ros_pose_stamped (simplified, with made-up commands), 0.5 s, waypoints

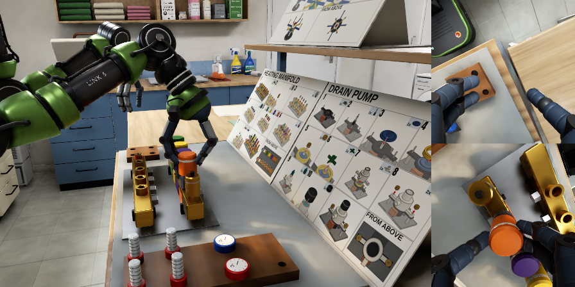R 512 -72 133, -4 2 -100, -90 43 5, 30, tips 0 -22 144, 12 24 146, -12 25 146. L 410 430 163, 0 0 -100, 51 86 0, 60, tips 0 39 145, 12 -38 147, -12 -38 147. Base. Camera 404 -755 377, 23 93 -30, 97 -25 -2
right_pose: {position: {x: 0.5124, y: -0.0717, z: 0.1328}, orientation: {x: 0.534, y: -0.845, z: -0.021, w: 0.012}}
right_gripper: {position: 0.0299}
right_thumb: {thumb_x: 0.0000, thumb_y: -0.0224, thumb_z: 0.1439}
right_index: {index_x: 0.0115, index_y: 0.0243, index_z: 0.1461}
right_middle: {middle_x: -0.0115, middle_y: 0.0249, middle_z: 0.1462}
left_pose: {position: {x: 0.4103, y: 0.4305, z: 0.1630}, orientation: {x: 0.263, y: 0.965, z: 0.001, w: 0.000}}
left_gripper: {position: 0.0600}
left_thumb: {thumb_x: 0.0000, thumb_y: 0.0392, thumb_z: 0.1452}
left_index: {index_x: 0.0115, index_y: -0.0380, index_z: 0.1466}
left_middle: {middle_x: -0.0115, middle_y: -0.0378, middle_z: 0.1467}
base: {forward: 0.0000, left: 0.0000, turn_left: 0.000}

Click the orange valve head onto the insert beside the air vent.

right_pose: {position: {x: 0.5112, y: -0.0715, z: 0.1068}, orientation: {x: 0.534, y: -0.845, z: -0.015, w: 0.010}}
right_gripper: {position: 0.0156}
right_thumb: {thumb_x: 0.0000, thumb_y: 0.0047, thumb_z: 0.1319}
right_index: {index_x: 0.0115, index_y: -0.0006, index_z: 0.1362}
right_middle: {middle_x: -0.0115, middle_y: -0.0010, middle_z: 0.1361}
left_pose: {position: {x: 0.4102, y: 0.4306, z: 0.1630}, orientation: {x: 0.265, y: 0.964, z: 0.000, w: 0.000}}
left_gripper: {position: 0.0604}
left_thumb: {thumb_x: 0.0000, thumb_y: 0.0395, thumb_z: 0.1452}
left_index: {index_x: 0.0115, index_y: -0.0383, index_z: 0.1467}
left_middle: {middle_x: -0.0115, middle_y: -0.0382, middle_z: 0.1467}
base: {forward: 0.0003, left: 0.0002, turn_left: 0.001}
